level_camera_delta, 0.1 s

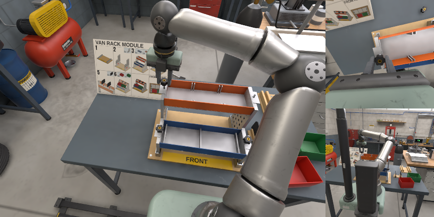R 5 403 456, 0 100 0, 96 0 -26, 29. Base. Camera 682, 0 78 63, 100 0 0

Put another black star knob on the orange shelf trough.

R501512500500500500471 B500500500
